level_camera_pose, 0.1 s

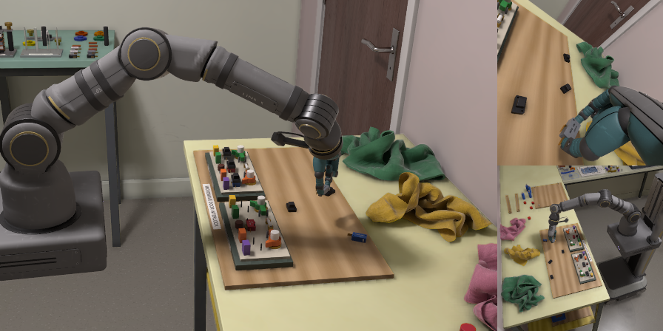R 177 587 1161, 1 100 0, 48 0 88, 14, tips 13 20 104, 13 56 105, 5 37 54. Base. Camera 676, 2 43 90, 100 -4 0
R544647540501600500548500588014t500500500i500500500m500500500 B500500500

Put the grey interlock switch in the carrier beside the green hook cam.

R530646541500600500529500596000t500511498i501489497
